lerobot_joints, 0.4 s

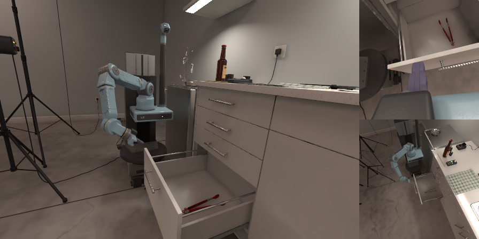R joints 47 70 23 91 11 65 -160, 531 -126 358, 3 81 -58, 100 -5 -2, 0. Torso joints 309. Camera 1413 -293 738, -88 40 -25, 41 91 5
{"j1.pos": 46.6, "j2.pos": 70.1, "j3.pos": 23.3, "j4.pos": 91.3, "j5.pos": 11.0, "j6.pos": 64.6, "j7.pos": -159.6, "grip.pos": 0, "t1.pos": 309.1}

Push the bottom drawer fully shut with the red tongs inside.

{"j1.pos": 48.4, "j2.pos": 85.7, "j3.pos": 28.4, "j4.pos": 78.2, "j5.pos": -1.7, "j6.pos": 65.1, "j7.pos": -157.1, "grip.pos": 1, "t1.pos": 310.5}
